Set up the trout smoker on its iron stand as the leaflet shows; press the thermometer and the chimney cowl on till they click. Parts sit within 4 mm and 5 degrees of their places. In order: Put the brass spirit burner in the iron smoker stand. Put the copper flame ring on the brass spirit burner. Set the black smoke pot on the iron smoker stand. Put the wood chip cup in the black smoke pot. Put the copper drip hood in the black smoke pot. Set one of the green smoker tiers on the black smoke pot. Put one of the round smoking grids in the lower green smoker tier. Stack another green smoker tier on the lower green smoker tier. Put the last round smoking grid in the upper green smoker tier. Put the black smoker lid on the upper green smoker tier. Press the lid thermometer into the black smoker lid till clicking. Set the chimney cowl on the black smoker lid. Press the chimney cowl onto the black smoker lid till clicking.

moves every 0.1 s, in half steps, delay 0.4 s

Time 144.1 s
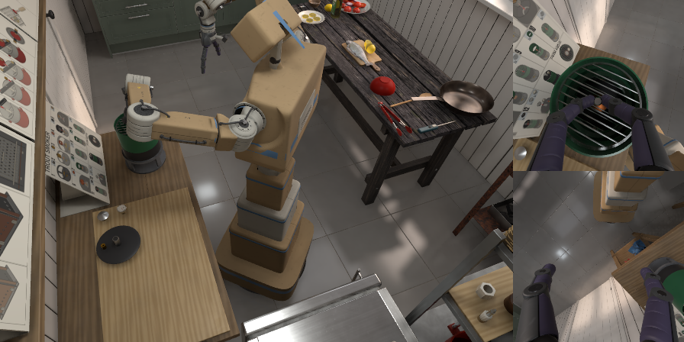C551 R459731593500600500462500407127t500426646i500574647e506658619 L385756522464585539573500568007t500511645i500488646e427686445

hold
L503498501
hold
Lt500489495i500516493
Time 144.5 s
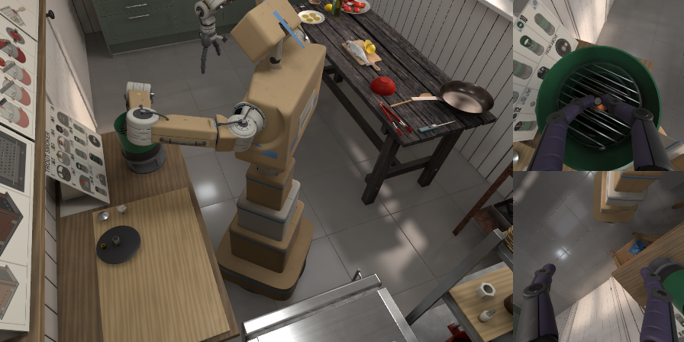C551 R459731593500600500462500407127t500426646i500574647e506658619 L385763522464585539573500568007t500511645i500488645e426690445

Lt500496499i500506498
L503496501t500501500i500499500
Lt500503500i500497500
L503492501t500505500i500495500
L502472496t500519500i500482500e504480502
L504452488500496500500i500484500
L504446463499486498500t500512500i500488500
L502456438498476497500
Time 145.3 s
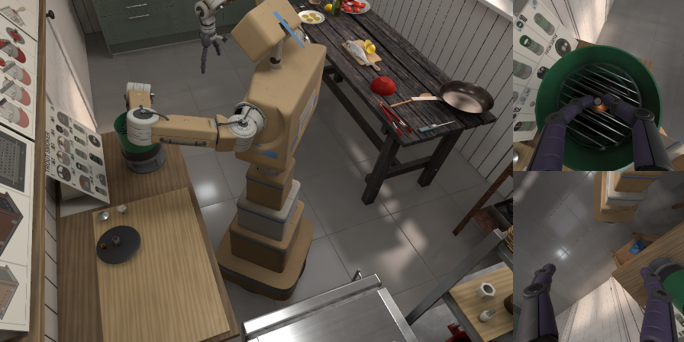C551 R459731593500600500462500407127t500426646i500574647e506658619 L385763522464585539573500568012t500514645i500485646e426690445

L501470420498468497500
L500482406498462497500
L499494402497462495500
L500506403497462495500
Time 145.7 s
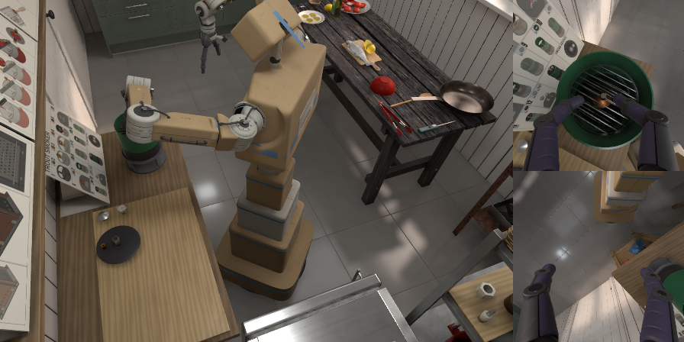C551 R459731593500600500462500407127t500426646i500574647e506658620 L385754517462585536569499573045t500531646i500470646e428685442

L500524403495460496500
L500542403495460496500
L499552402497460495500
L500552403499460496500
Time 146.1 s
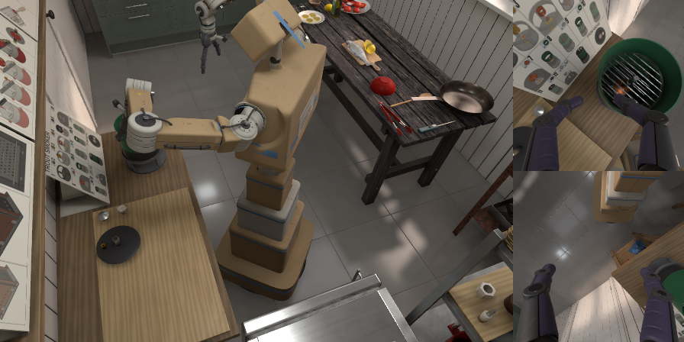C551 R459731593500600500462500407127t500426646i500574647e506658620 L384752497457587525547498588046t500531646i500469646e432683431

L502552402499460496500e514524464
L500550403498462497500
L500548403498462497500
L499550402499460496500
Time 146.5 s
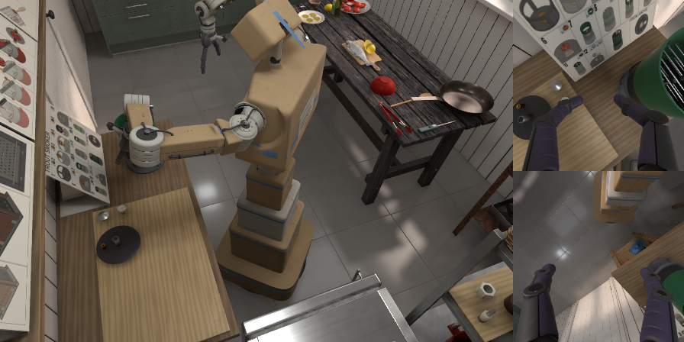C551 R459731593500600500462500407127t500426646i500574647e506658620 L384761476455589510519499598046t500531646i500469646e434687422

L499552402499460496500
L498550405499462496500
L500550403499462496500
L500550403501462497500
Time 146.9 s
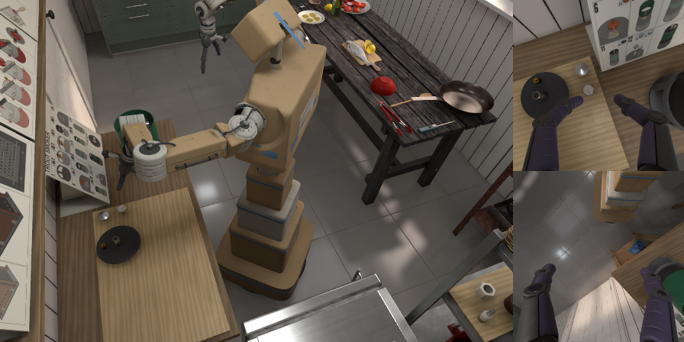C551 R459731593500600500462500407127t500426646i500574647e506659619 L384773454457590497491499600046t500531646i500469646e438693413

L500550403501460497500
L498548407501462497500
L500538425502470499500e502508499
L501526444502478499500e498504501
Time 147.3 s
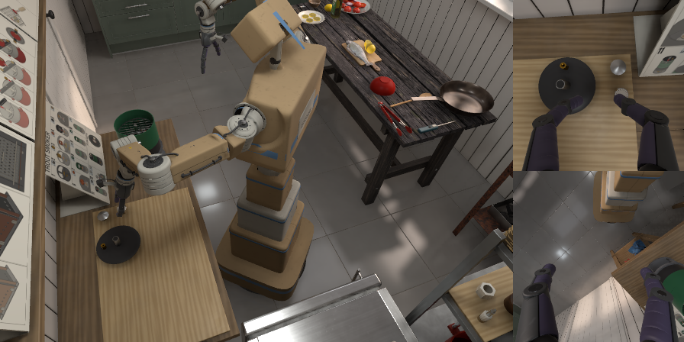C551 R459731593500600500462500407127t500426646i500574647e506659619 L383785433463592486463500593046t500531646i500469646e442699407

L501510473500488500500e497508502
Le495508503
hold
hold
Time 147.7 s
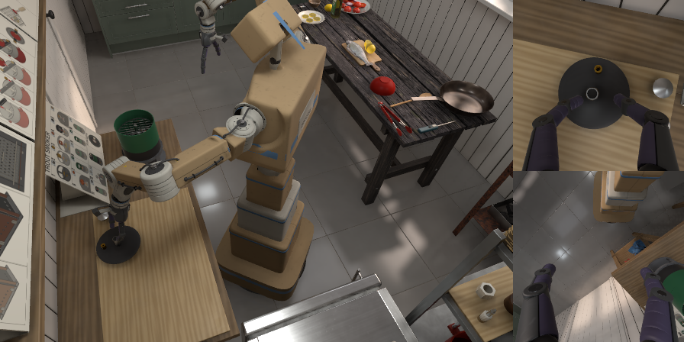C551 R459731593500600500462500407127t500426646i500574647e506659620 L383795414470593478441500580046t500531646i500469646e444703404

hold
hold
L504494502
hold
hold
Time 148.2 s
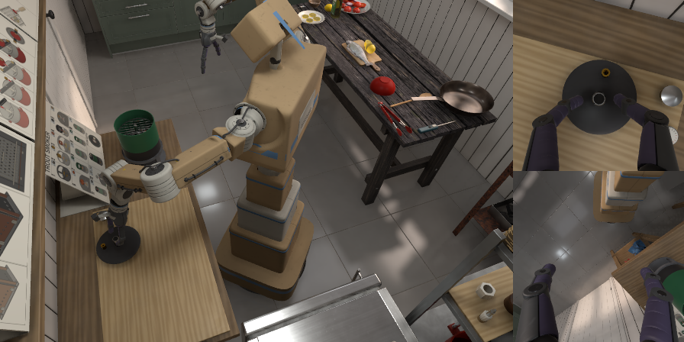C551 R459731593500600500462500407127t500426646i500574647e506659620 L383796412471593477438500578046t500531646i500469646e444704404

hold
L503516501t500489500i500511500
L501534502
L501526502t500488500i500511500
Lt500488500i500511500
Lt500496500
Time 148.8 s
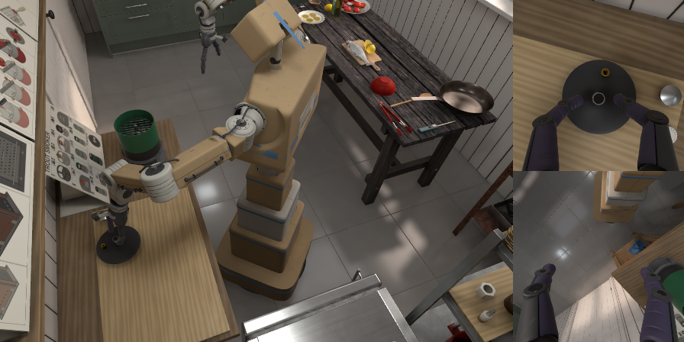C551 R459731593500600500462500407127t500426646i500574647e506659620 L383796412471593477438500578046t500531646i500469646e444704404

Lt500494498i500509497
Lt500485492i500523489
Lt500475486i500534479
L503492501i500534480
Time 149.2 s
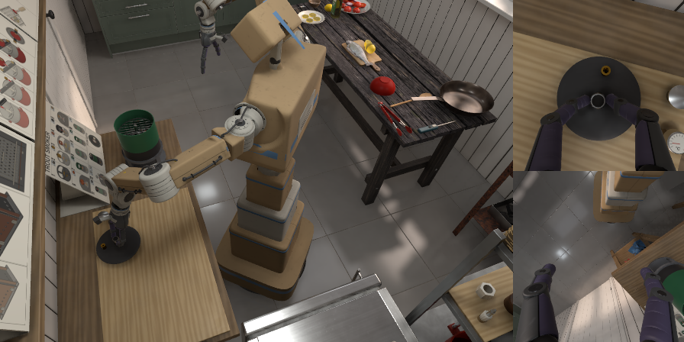C551 R459731593500600500462500407127t500426646i500574647e506659620 L383801412471593477438500578021t500518646i500481646e443706406

L503472505500502500500t500474487i500535480
L503450512500506500500
L505438535500514500500
L506432559500524500500
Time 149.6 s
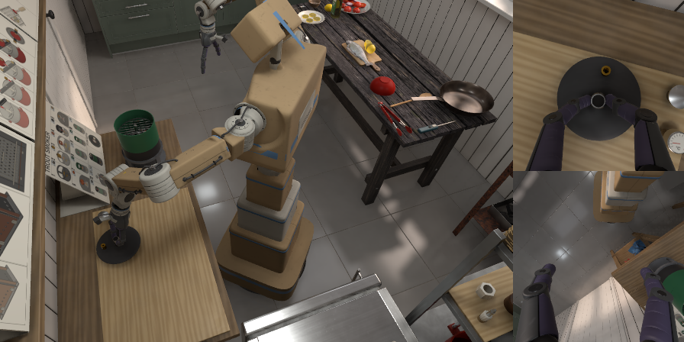C551 R459731593500600500462500407127t500426646i500574647e506658620 L383801412471593477438500578017t500517645i500483646e443706405

L505428576500532500500
L507428582500536500500
L506428585500538500500e488466518
L506428585500538500500
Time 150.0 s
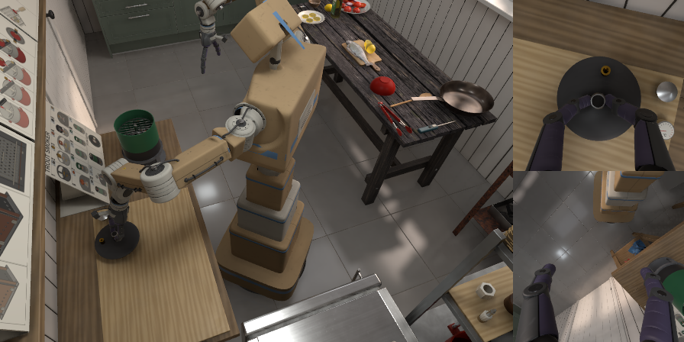C551 R459731593500600500462500407127t500426646i500574647e506658620 L383794415470593479442500581016t500516645i500483646e444704404

L506428585500538500500
L506428585500538500500
L506428585499538498500e481454539
L505430583499536498500e485444542
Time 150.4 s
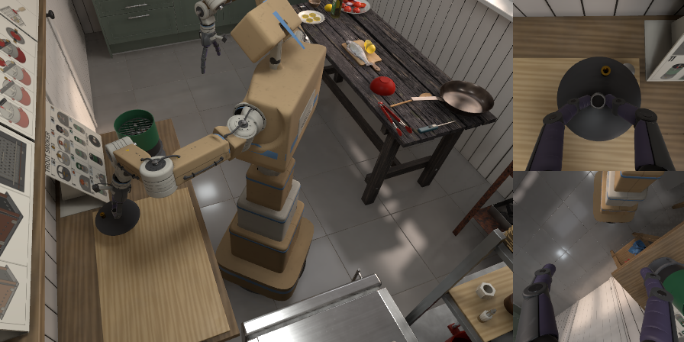C551 R459731593500600500462500407127t500426646i500574647e506658620 L383779432465593487464499593016t500516645i500483646e444698405

L505428583500536500500e489442544
L507428582502536499500e490450543
L506430580502536499500e491456544
L505432583500538500500e495450549
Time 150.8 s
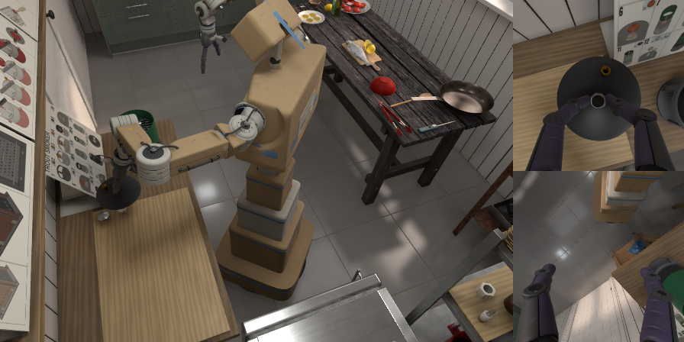C551 R459731593500600500462500407127t500426646i500574647e506658620 L383765450463593497491500600016t500516645i500483646e441690411

L505444583500538500500e494454552
L505458579500534500500
L506474580500536500500
L507490582502536499500
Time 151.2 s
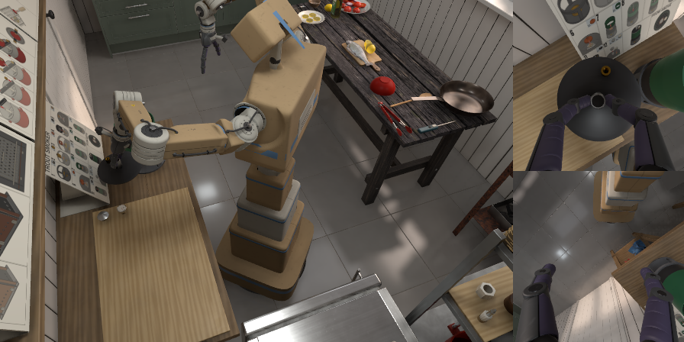C551 R459731593500600500462500407127t500426646i500574647e506658619 L384751467463593507518500598016t500516645i500483646e439679419

L505496583503536501500
L506498580501536502500
L507498582501538502500
L506498585500538500500
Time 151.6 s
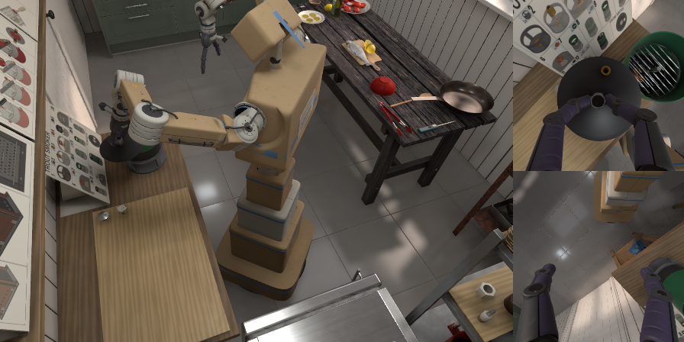C551 R459731593500600500462500407127t500426646i500574647e506658619 L384742485467593516544500590016t500516645i500483646e437672429

L505500583500536500500
L505500579501534502500
L505498562501528502500
L506498544501522502500
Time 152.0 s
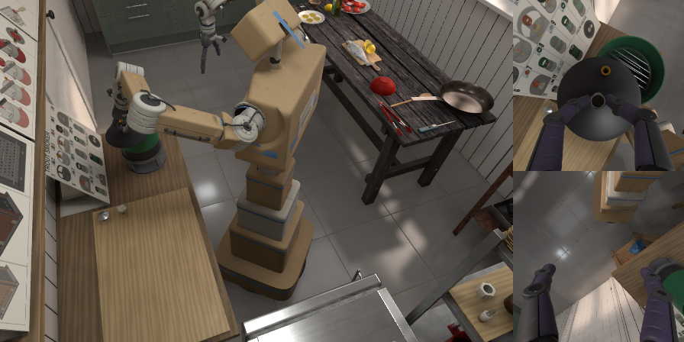C551 R459731593500600500462500407127t500426646i500574647e506658619 L384743503472593525566500575016t500516645i500483646e434672440

L504498524
hold
L503496498502500499500
hold
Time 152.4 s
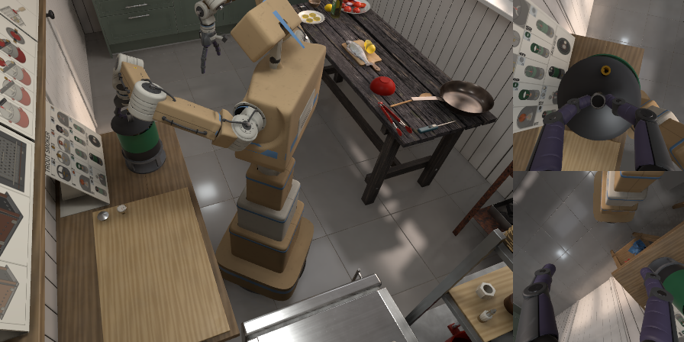C551 R459731593500600500462500407127t500426646i500574647e506658619 L384744519479593530583500556016t500516645i500483646e432672453

hold
hold
hold
hold
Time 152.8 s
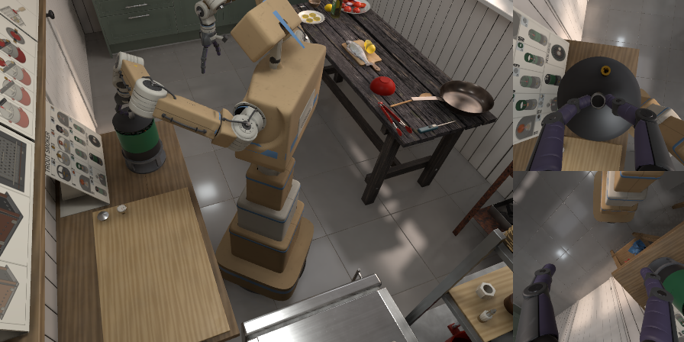C551 R459731593500600500462500407127t500426646i500574647e506658620 L385744523481593532586500552016t500516645i500483646e432673456

L505496497
hold
hold
hold
L503508501
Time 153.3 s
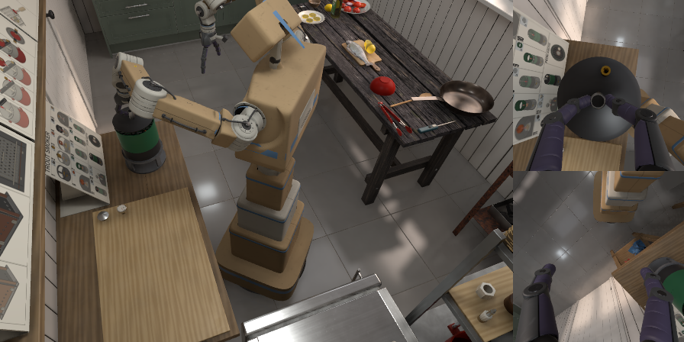C551 R459731593500600500462500407127t500426646i500574647e506658620 L385744522481593532586499552016t500516645i500483646e432673455

L503518501
L503520501
L502514499
L503508498
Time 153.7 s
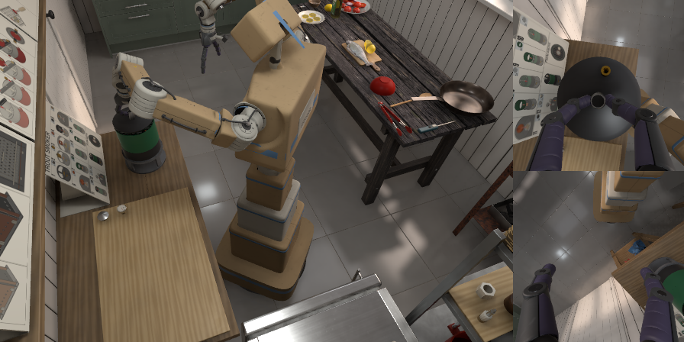C551 R459731593500600500462500407127t500426646i500574647e506658620 L385744522481593532586499552016t500516645i500483646e432673455

hold
hold
Lt500487495i500520492
Lt500501500i500501500
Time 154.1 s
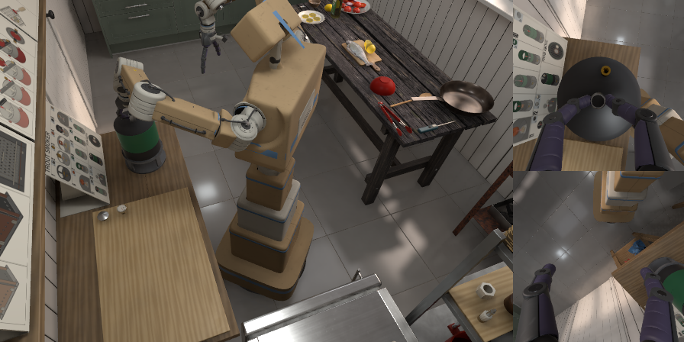C551 R459731593500600500462500407127t500426646i500574647e506658620 L384749522481593532585499552016t500516645i500483646e431675455

L504496499t500502500i500498500
L504492499t500504500i500496500
L503474498t500510500i500490500
L502458492500498500500t500522500i500477500
L502466470499494498500t500518500i500481500
L498484443499488498500i500488500
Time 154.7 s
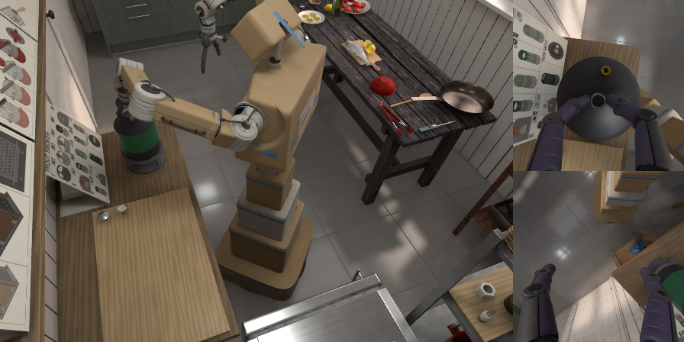C551 R459731593500600500462500407127t500426646i500574647e506658620 L384749522481593532585499552021t500518646i500481646e430675455

L495510417497482499500
L492526402496480498500
L493536396498478497500
L494542398496478498500e505520436
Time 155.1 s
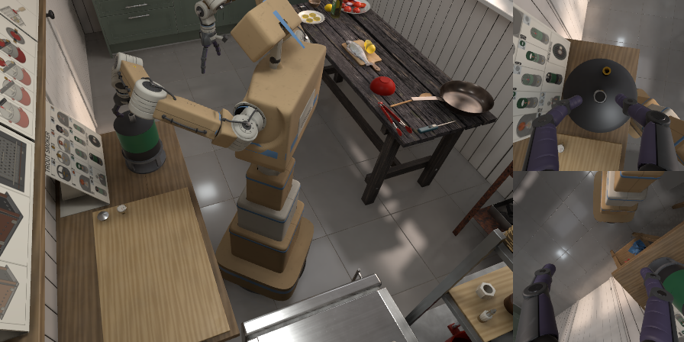C551 R459731593500600500462500407127t500426646i500574647e506658620 L384743520481593532585499553057t500537646i500464646e432672453

L495556410496480498500e505526446
L495568421496482498500
L496578426497484499500
L495580428497484499500
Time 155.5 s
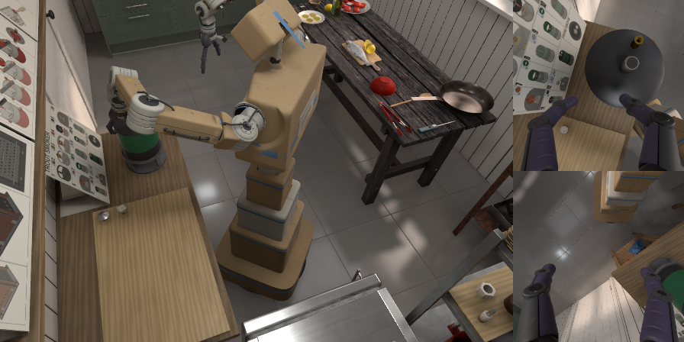C551 R459731593500600500462500407127t500426646i500574647e506658620 L382748500478594527576499565063t500540646i500460646e433675438

L497582427499484498500
L497580427499484498500
L497580427499484498500
L497582427497484499500
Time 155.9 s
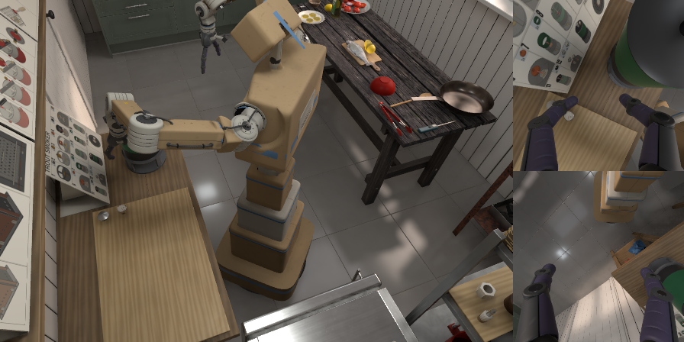C551 R459731593500600500462500407127t500426646i500574647e506658619 L381762482476594522566499575063t500540646i500460646e434682427

L495580428497484499500
L495578431499484498500
L497564442500488500500
L500546457498492501500
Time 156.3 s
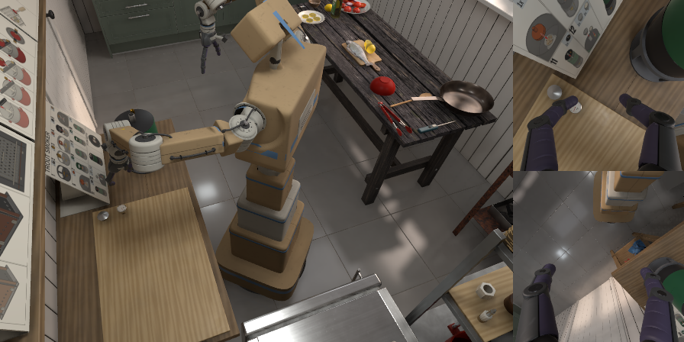C551 R459731593500600500462500407127t500426646i500574647e506658620 L379781466475595518557499582063t500540646i500460646e435692419

L502522477498494501500
hold
hold
hold
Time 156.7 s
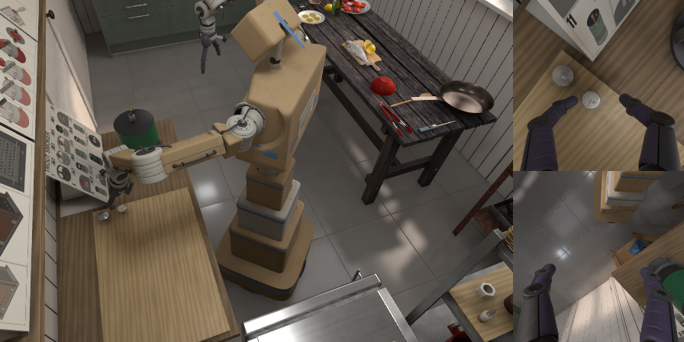C551 R459731593500600500462500407127t500426646i500574647e506658620 L378797451475596515548499588063t500540646i500460646e436701415

L503496501
hold
hold
L502496503
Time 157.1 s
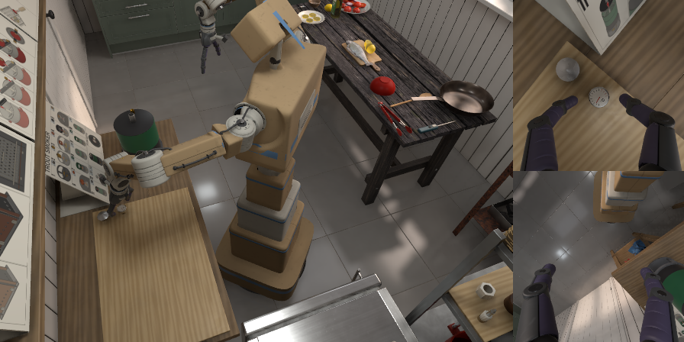C551 R459731593500600500462500407127t500426646i500574647e506658620 L378801448474596513546500589063t500540646i500460646e436702415

hold
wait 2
L503512501t500488500i500512500
L503528501
L504522502t500488500i500512500
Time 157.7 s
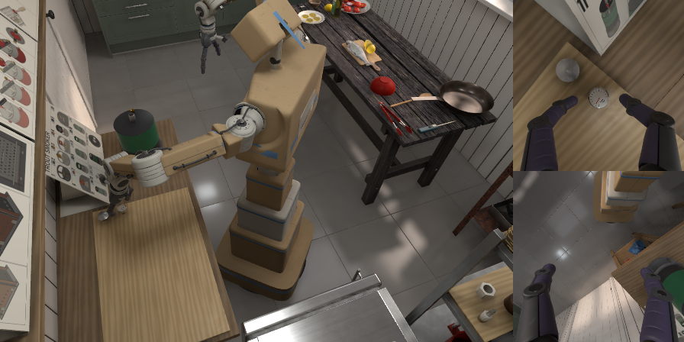C551 R459731593500600500462500407127t500426646i500574647e506658620 L378801448474596513546500589063t500540646i500460646e436702415

Lt500488500i500512500
Lt500490500i500512500
L503496501t500493498i500512497
Lt500483493i500528488
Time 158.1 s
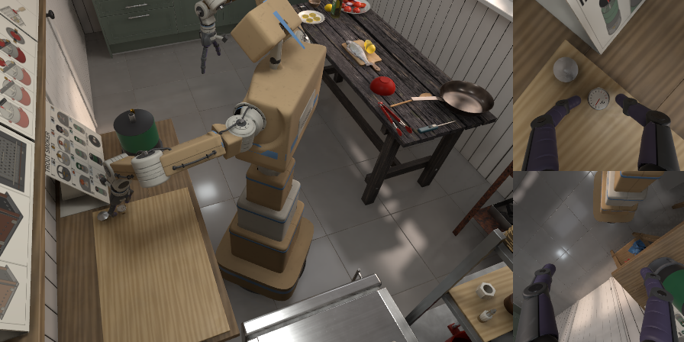C551 R459731593500600500462500407127t500426646i500574647e506658620 L378804448474596513546500589047t500531646i500468647e435704416

Lt500472486i500542477
L503492501t500470485i500542476
L503470501t500468484i500543475
L504446502
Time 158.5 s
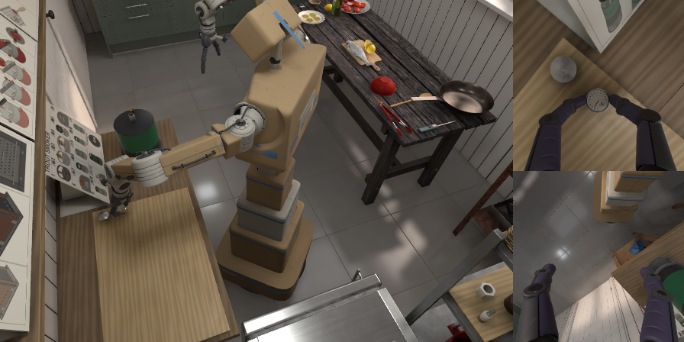C551 R459731593500600500462500407127t500426646i500574647e506658620 L378805449474596513546500589031t500523646i500475647e435705416

L506430516t500469485
L508424533500502500500i500544475
L510422551
L511420567499504498500
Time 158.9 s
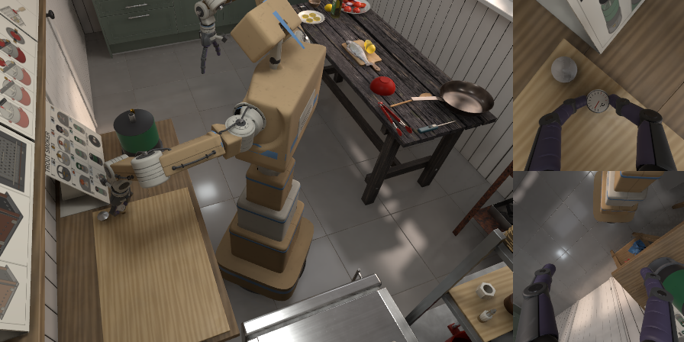C551 R459731593500600500462500407127t500426646i500574647e506658620 L377803449474596513546500589028t500522645i500477646e435704416

L512420572499504498500
L513420573
L513422573500502500500
L514420575500504500500
